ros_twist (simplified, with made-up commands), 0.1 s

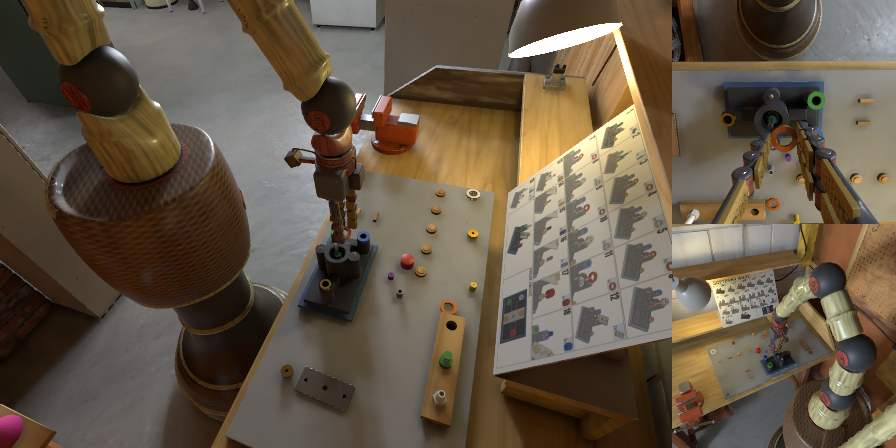R 385 -294 954, 1 1 -100, 61 79 1, 33. Base. Camera 244 -775 1522, 17 65 -74, 94 -34 -8

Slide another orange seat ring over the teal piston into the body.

twist: {linear: {x: -0.060, y: -0.022, z: -0.042}, angular: {x: -0.06, y: 0.01, z: -0.10}}
gripper: {position: 0.028}
cmd_vel: {linear: {x: 0.000, y: 0.000}, angular: {z: 0.00}}
